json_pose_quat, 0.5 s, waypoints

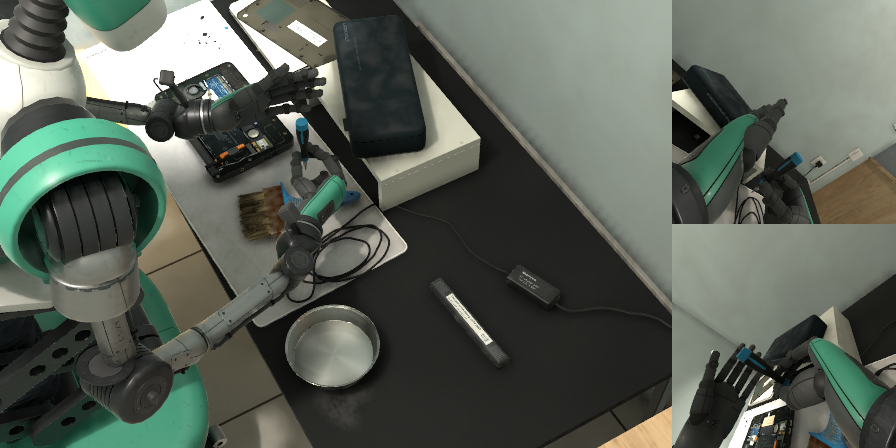R 528 42 163, 8 100 -1, 100 -8 1, 8, tips 15 34 124, 24 57 126, 7 57 125, -10 43 56, -22 42 51. L 520 70 229, 42 -91 2, -90 -42 -7, 27, tips 60 -102 74, 26 -142 99, 4 -147 108, -17 -138 105, -41 -115 93. Camera 126 -988 1412, 24 56 -79, 88 -47 -6
{"right": {"position": [0.528, 0.042, 0.163], "rotation": [0.474, -0.518, -0.484, -0.522], "gripper": 0.008, "thumb": [0.015, 0.034, 0.124], "index": [0.024, 0.057, 0.126], "middle": [0.007, 0.057, 0.125], "ring": [-0.010, 0.043, 0.056], "little": [-0.022, 0.042, 0.051]}, "left": {"position": [0.520, 0.070, 0.229], "rotation": [0.364, 0.576, -0.395, 0.616], "gripper": 0.027, "thumb": [0.060, -0.102, 0.074], "index": [0.026, -0.142, 0.099], "middle": [0.004, -0.147, 0.108], "ring": [-0.017, -0.138, 0.105], "little": [-0.041, -0.115, 0.093]}}

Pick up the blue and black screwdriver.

{"right": {"gripper": 0.000, "thumb": [0.017, 0.047, 0.120], "index": [0.022, 0.048, 0.123], "middle": [0.006, 0.052, 0.123], "ring": [-0.010, 0.042, 0.056], "little": [-0.021, 0.041, 0.051]}, "left": {"gripper": 0.000, "thumb": [0.066, -0.095, 0.080], "index": [0.023, -0.081, 0.106], "middle": [0.005, -0.087, 0.113], "ring": [-0.013, -0.080, 0.107], "little": [-0.032, -0.073, 0.094]}}
